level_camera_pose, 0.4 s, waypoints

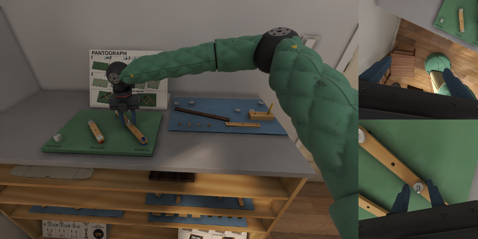R -214 416 586, 0 100 0, 100 0 9, 37. L -588 -19 335, 0 100 0, 99 0 11, 110. Base. Head -6 34. Camera 466, 0 57 82, 100 -1 0
R447604397500600500600500509037 L353495334500600500599500511110 B500500500 E500500

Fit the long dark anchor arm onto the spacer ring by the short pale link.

R447600397500600500600500508037 E503500
